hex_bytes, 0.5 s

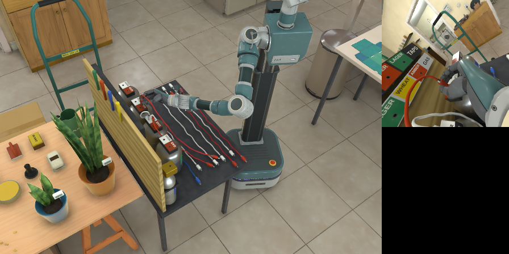R -237 1389 1327, -90 11 -42, -42 1 91, 11, tips 15 33 124, 24 59 125, 7 59 125, -10 43 56, -22 42 51. Base. Camera 2334, 1 77 64, 100 -1 0

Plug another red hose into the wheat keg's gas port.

7A57FF87F800800800FFF80080080080780E802800800800800800800800800800800800800
